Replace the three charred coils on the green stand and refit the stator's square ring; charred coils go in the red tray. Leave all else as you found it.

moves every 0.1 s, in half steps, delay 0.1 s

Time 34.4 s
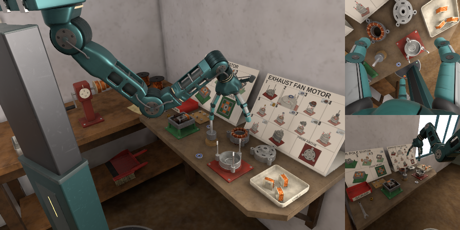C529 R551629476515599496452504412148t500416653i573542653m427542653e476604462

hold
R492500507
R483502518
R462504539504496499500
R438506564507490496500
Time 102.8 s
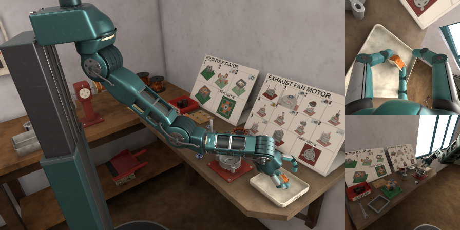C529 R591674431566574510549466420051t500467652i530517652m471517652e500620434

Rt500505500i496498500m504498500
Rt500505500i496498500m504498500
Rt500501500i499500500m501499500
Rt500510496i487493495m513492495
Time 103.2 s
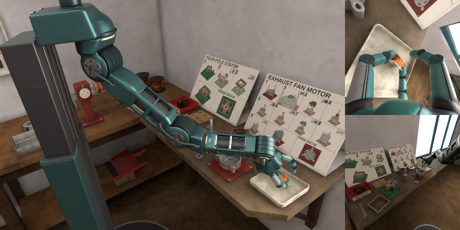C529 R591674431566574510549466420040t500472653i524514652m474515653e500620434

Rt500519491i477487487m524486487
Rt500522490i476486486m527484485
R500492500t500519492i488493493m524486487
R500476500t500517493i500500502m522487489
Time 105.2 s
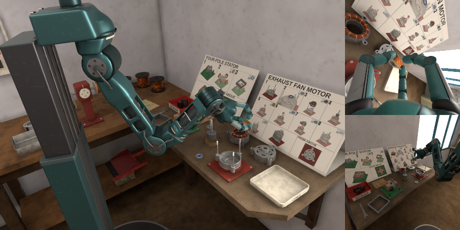C529 R560637478582552523549454426025t500473652i507504645m476514651e470642455

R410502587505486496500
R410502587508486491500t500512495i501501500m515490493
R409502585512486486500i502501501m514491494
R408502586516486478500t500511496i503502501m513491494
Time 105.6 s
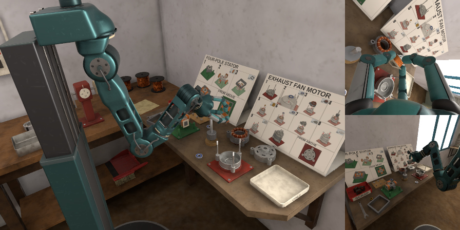C529 R541637497582547532554455429025t500473652i507504645m476514652e452646458

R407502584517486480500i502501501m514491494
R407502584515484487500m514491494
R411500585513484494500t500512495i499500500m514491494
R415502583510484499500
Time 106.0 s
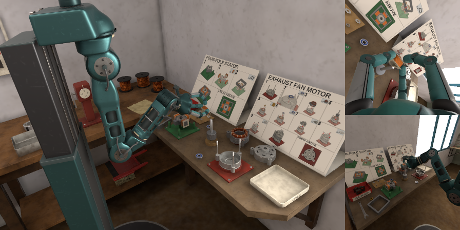C529 R522637515583534545556456429027t500473652i509505646m476514652e434647452

R417508575504484507500
R420522559497488516500
R425540541484492528500
R426560525470494539500
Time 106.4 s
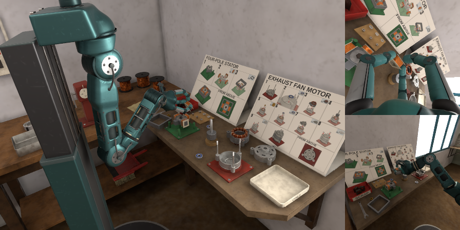C529 R504640529576539552565461434026t500473652i509505646m476514652e434647448

R431570513465496541500
R435572506467498534500
R449566504474500525500
R469562501483500518500
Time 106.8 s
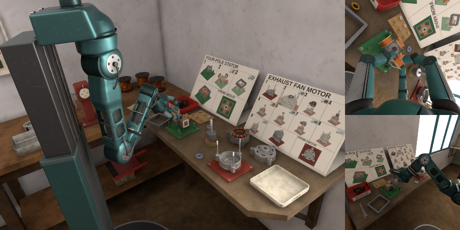C529 R489655532561568540575465444026t500473652i509505646m476514652e439647452

R488552502489498512500
R501536504
R508520506
R508508506
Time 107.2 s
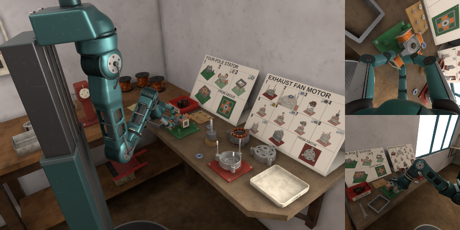C529 R487665532556575536578467447026t500473652i509505646m476514652e439647452

R506500505
hold
R502498499
hold
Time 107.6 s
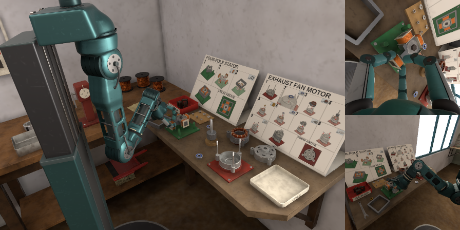C529 R488666533556575536578467447026t500473652i509505646m476514652e439647453

hold
R502498499504500492500
R506498498508500485500
R509498501507500487500
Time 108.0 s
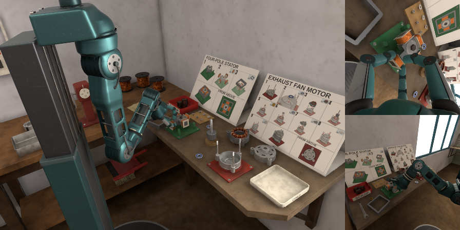C529 R489665533559572537577465446026t500473652i509505646m476514652e438647450

R510498505
R516498512
R524498516m514490494
R526498517m515490493
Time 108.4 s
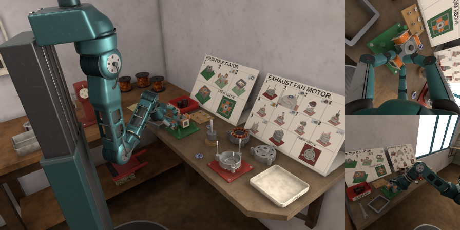C529 R490665534561569538576463446026t500474652i509505646m476514652e438647452

R523498514t500512495i499499499m516490493
R514500510t500514495i497498499m517489493
R504502501t500494504i513508507m491505506
Rt500493505i514508507m490506506
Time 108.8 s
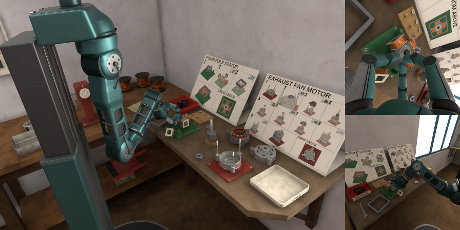C529 R493665536561569539576463446012t500481649i508504645m487508647e439647454

Rt500490505m490506505
R504508501500502500500t500491504m492505503
Rt500491504m493504503
Rt500491503m493504503
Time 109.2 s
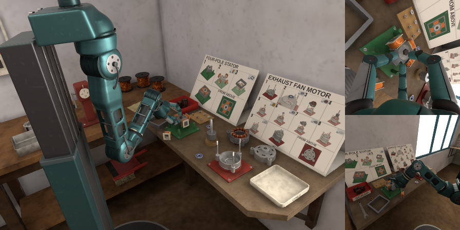C529 R493664536562568539575464445029t500478652i521512652m480511652e439647453

R503502503500500500500t500491503
Rt500491502m498501500
Rt500492502m502499498
Rm503498498
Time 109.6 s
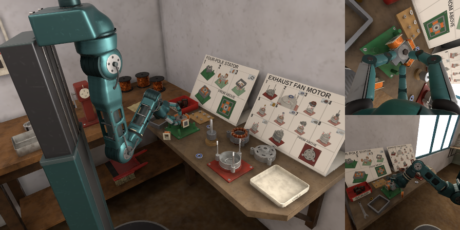C529 R493664535562568540575464445036t500475653i521512652m475514654e439647453

hold
R500498500t500500499i503502500m498501500
R497486497t500496498i508505500m493504500
R496476493501500502500m493504500
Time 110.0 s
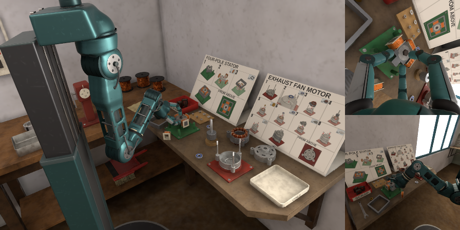C529 R493664536562568539575464445040t500469654i523513652m476514652e439647453

R486476481504500507500t500498499
R475486466506502513500m499501500
R470496457510504524500
R472500457512504532500
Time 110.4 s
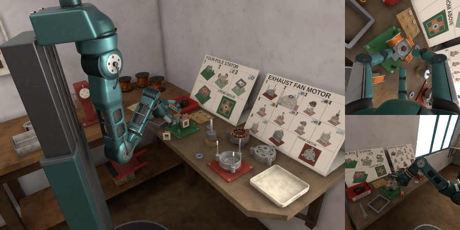C529 R490660532559570541576469444051t500466652i529517652m470517652e438647451

R475502462508504537500
R477504467502504539500
R480504471498506539500
R483506472493506538500
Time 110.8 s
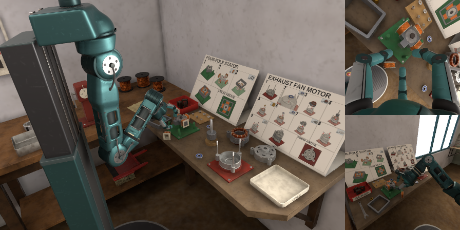C529 R483660523538582544580495440051t500466652i529517652m471517652e434647450

R484512476492504534500
R487516479492504528500
R491516486494502521500
R496512495495502512500
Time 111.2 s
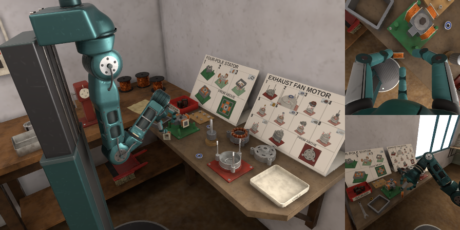C529 R480663518519590538577510437051t500466652i529517652m471517652e436647452

R499508498
hold
R500500500500500500500
hold
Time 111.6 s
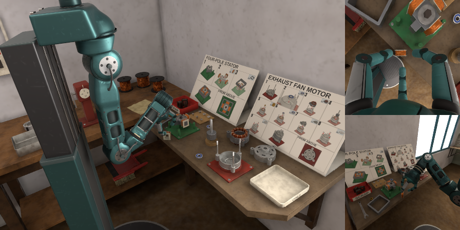C529 R479665517516591537576512436051t500466652i529517652m471517652e436647453

R500502500
R500512500495500506500
R501522502488500510500
R501536502483500514500
R503546501480500517500
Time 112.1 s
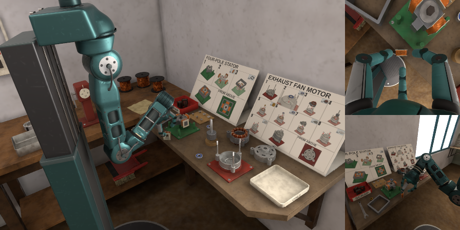C529 R479668517512594532576512436051t500466652i529517652m471517652e439647454

R503542501487500512500
R501534502
R497524499
R499516498
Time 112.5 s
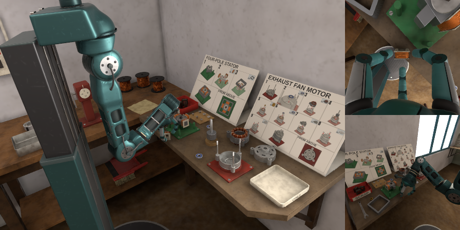C529 R479676518505597525575513435051t500466652i529517652m471517652e440647455

hold
hold
hold
Rt500505500i496498500m504498500
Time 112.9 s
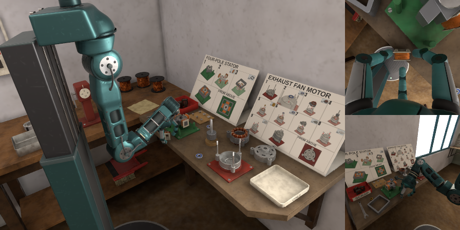C529 R479678517505597525575513435051t500466652i529517652m471517652e440647455

hold
Rt500505500i496498500m504498500
Rt500505500i496498500m504498500
Rt500502500i496498500m504498500
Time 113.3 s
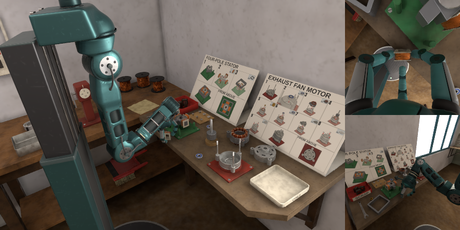C529 R479678517505597525575513435042t500471652i526515652m475515652e440647455

Rt500505498i493496497m506496497
Rt500514494i481489491m517490492
Rt500523489i472484484m525486485
R498492501t500521490i475485486m518490489
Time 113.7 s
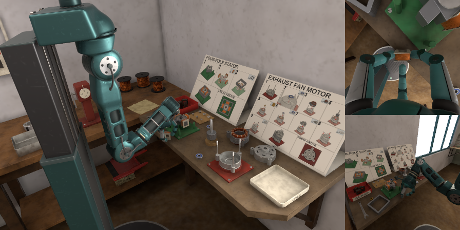C529 R479678517505597525575513435029t500473652i523514652m487507647e440647455

R498480501t500521491i475486487m508496496
R501464504498510501500t500518493i477487489m497502504
R502448508498530501500t500517494i479488490m496503505
R504448518498550501500t500515494i481489491m495503503
